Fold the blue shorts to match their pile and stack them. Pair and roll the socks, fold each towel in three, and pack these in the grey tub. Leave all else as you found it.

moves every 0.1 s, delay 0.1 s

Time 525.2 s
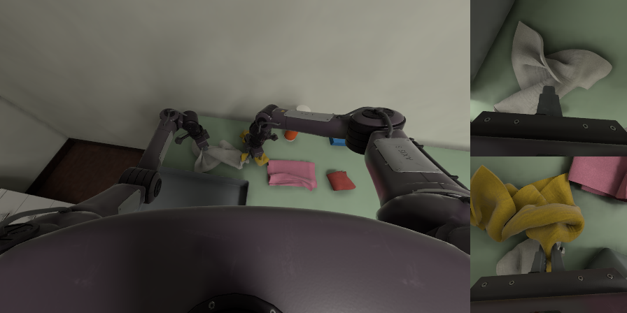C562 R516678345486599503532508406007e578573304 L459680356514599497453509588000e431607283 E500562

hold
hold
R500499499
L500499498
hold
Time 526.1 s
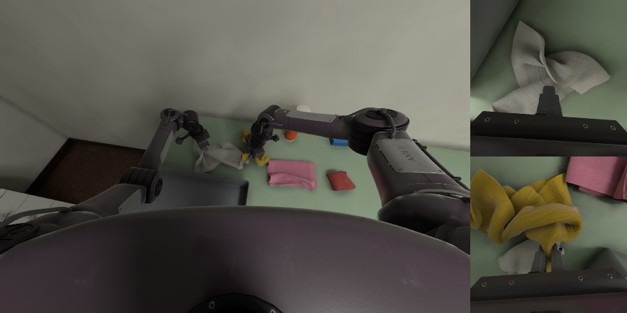C562 R518679345483599503526508404007e581574302 L463678355514599497455509589000e434607283 E500562

R509504493498514507500 L530490491502513501540
R510506493498514507500 L532491490502514500540
R508507494498513507500 L532493490502514499538
R506507494498511507500 L531496490502514499500
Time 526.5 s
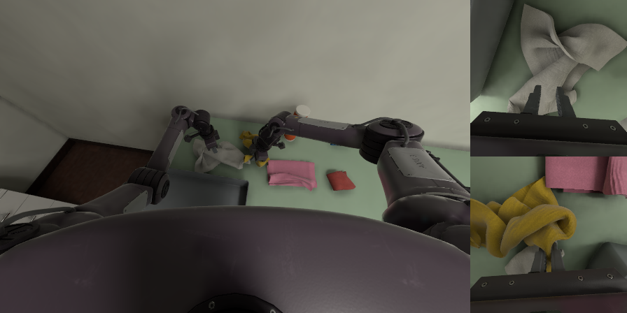C562 R521682342474596504506506400007e589577297 L476675352513599498474506596041e438608283 E500562

R505508495499510507500 L530499490502515498500
R505509495499509506500 L530502490502515497500
R504509496499508506500 L531504489502514496500
R503510496499507506500 L531508488502514495500
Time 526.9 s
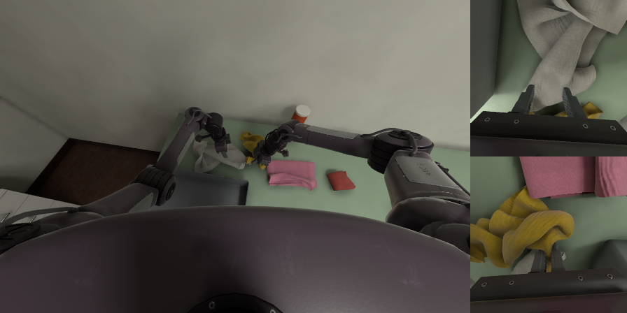C562 R523686341465593507492504400007e594581292 L489676348516599497496503600050e442608282 E500562

R504511496498506505500 L529511489502514494500
R502509497499504503500 L522510491502512494500
R501507499500502502500 L515507494501508496500
R500503499500501501500 L507504496500504498500
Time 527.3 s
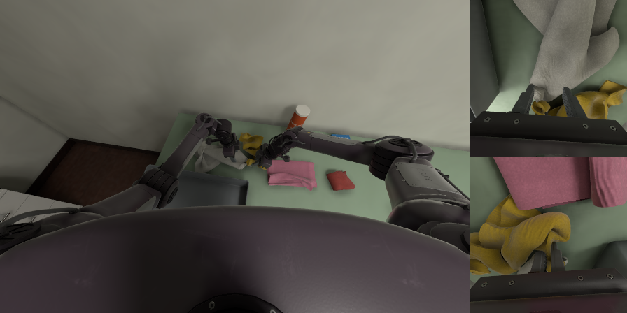C562 R524690340460591507486502401007e594583290 L500680344523597496514501599050e443609282 E500562

hold
L499499499
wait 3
R498500499
hold
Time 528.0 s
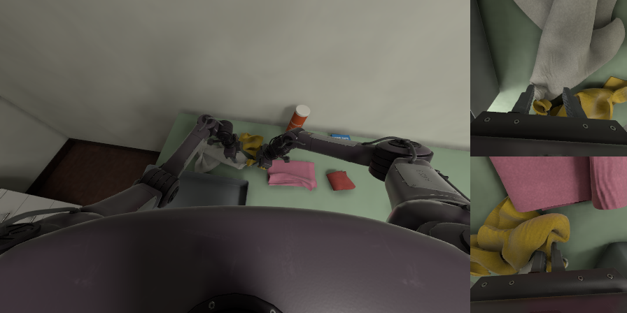C562 R524690340460591508485502401007e594584290 L500681344523597495515501599050e444608282 E500562

hold
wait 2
L504499496500500499460
L510498492500501498460
L515498489501502498460
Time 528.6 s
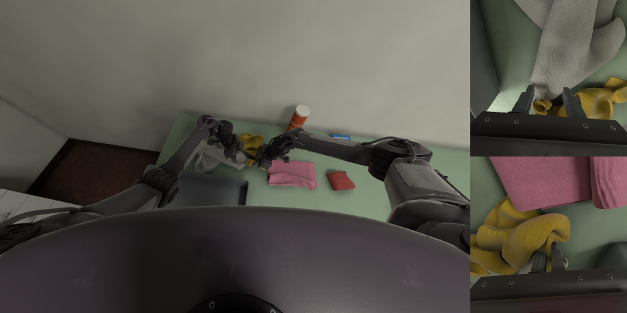C562 R524690340460591507485502401007e594584289 L502681343524597495515501599050e444609281 E500562

L517498488501502498500
L516499488
L514499490500501499463
L510499492
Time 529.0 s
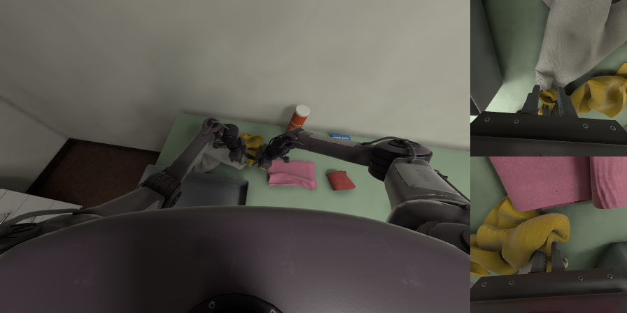C562 R524690340460591508485502401007e594584290 L509680339526596495518500598016e446610279 E500562

L508500494500500499500
L506506496
L505512496
L503517497
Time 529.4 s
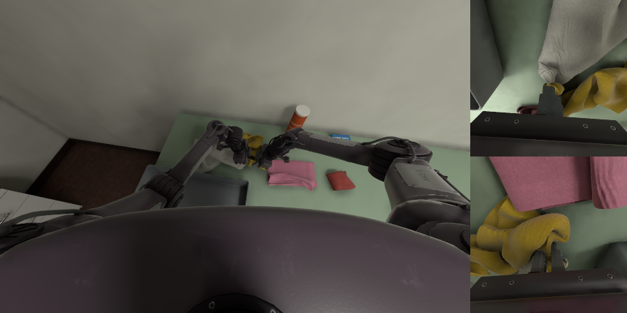C562 R524690340460591507485502401007e594584290 L513682337527596495518500598000e447611278 E500562

L502519498
L501517499
L500512499
L499506499
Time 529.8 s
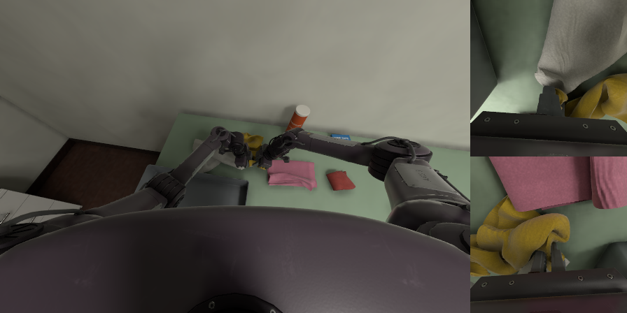C562 R524690340460591507485502401007e594584290 L514690336527596495518500598000e448610279 E500562

hold
hold
hold
L500502499
L500505498
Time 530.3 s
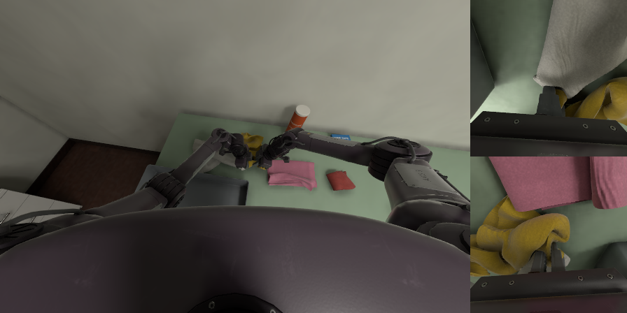C562 R524690340460591507485502401007e594584290 L514691337527596495518500598000e448610279 E500562

L501506498
L501506498
L501505499
L501506498
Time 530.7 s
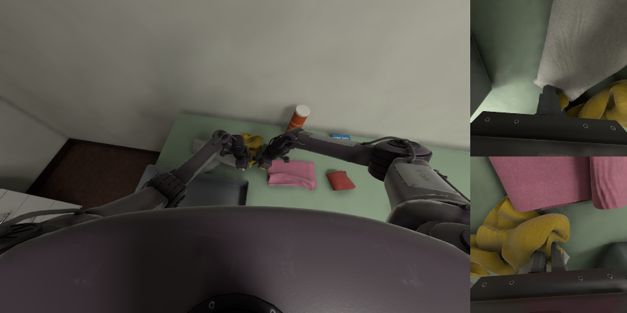C562 R524690340460592507485502401007e594584290 L515694337527596495518500598000e449610279 E500562

L501508497
L501511497
L501513497
L501514496
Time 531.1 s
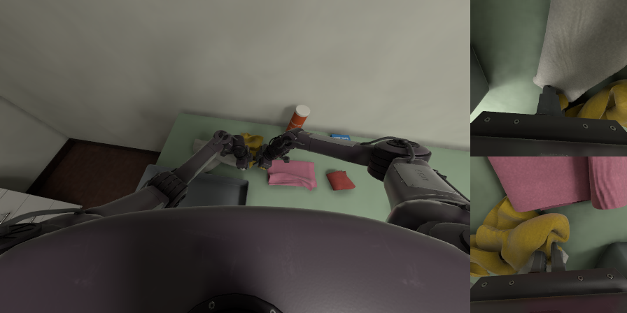C562 R524691341461592508485502401007e594584291 L516694338528596496518499598000e450609281 E500562

hold
hold
R498498500500499501500 L501515495
R499497499501498501500 L501516495
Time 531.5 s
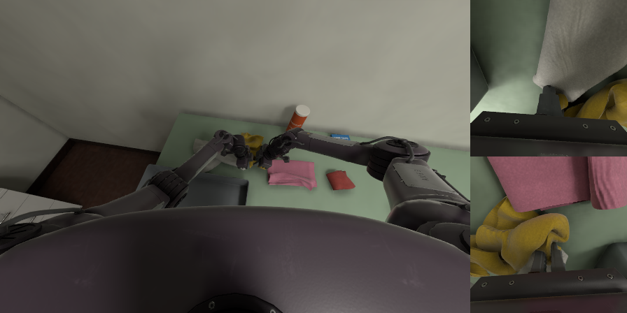C562 R525691341461592508486502401007e594584291 L516694339528596496518499598000e451609282 E500562

R499496497502496501500
R500495496502495500500
R500494496502494500500
R500494495502493500500
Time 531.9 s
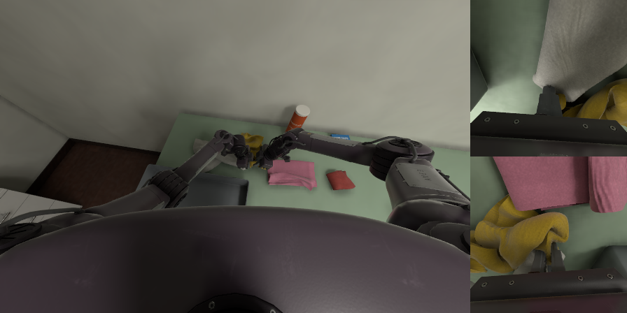C562 R525689340461592508492505400007e596583291 L517694339528596496518499598000e451609282 E500562

R502495496502494500500
R503495496502494500500
R503497496502494499500
R503497496502495499500
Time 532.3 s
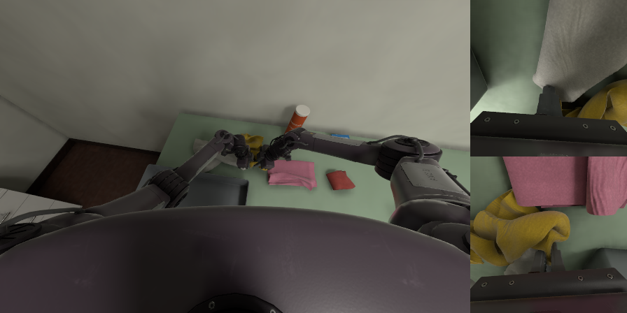C562 R525687338461592507502508400007e597581291 L517694339527596496518499598000e451609282 E500562

R503496497502495499500 L500517495
R504496497502495500500
R503497497501495500500
R504497497501495499500e503493502
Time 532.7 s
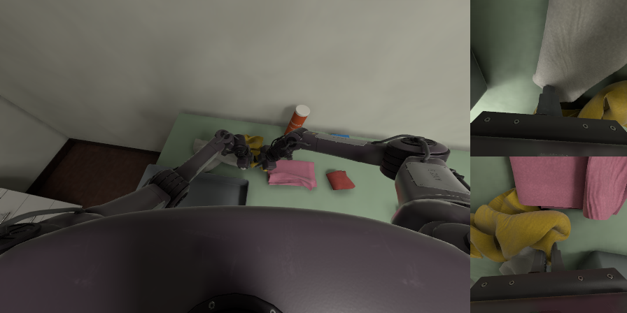C562 R527686336462592507509511401007e599580290 L517694339527596496518499598000e451609282 E500562

R504496498502496499500
R504496498501497500500
R504496498501497500500
R504495499
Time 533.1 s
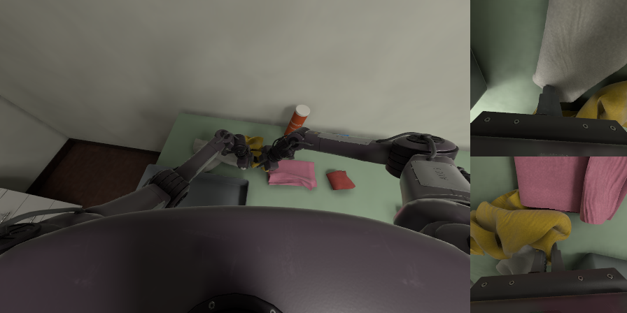C562 R528684335462592507514513402007e601577290 L517694339527596496518499598000e451609282 E500562

R505496499501498499500
R505496498 L499517494
R505496498500498500500
R505495498500498500500
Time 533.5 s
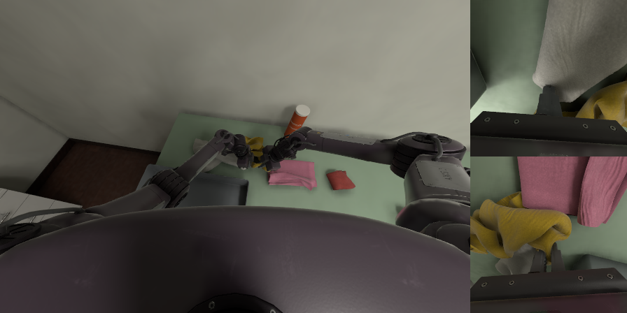C562 R530683334464593507516514402007e602576289 L517694339528596496518499598000e451609282 E500562

R505494498501498500500
R506494498501498500500
R507494498500498500500
R506494498
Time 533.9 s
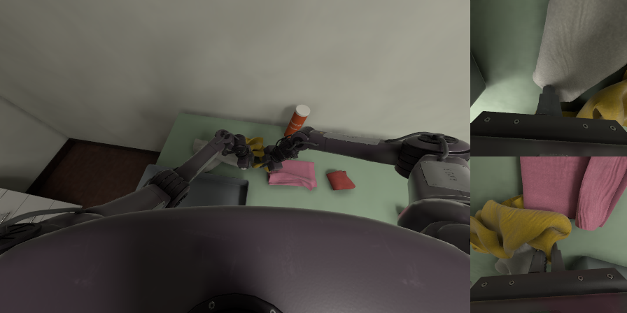C562 R532682333465593507518515403007e604575288 L518694338529596496519498598000e451609281 E500562

R506493497500498501500
R507493497
R508494497500499500500 L495518494
R508494498500499500500
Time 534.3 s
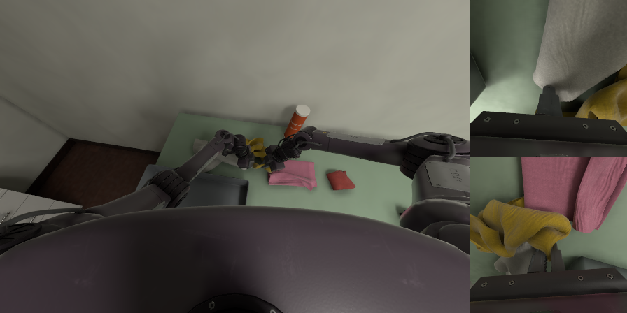C562 R534681333465593508520515403007e605574287 L518694338529596496519498598000e451609281 E500562

R508494498
R508493497499498500500 L493519494
R508493497
R509494497
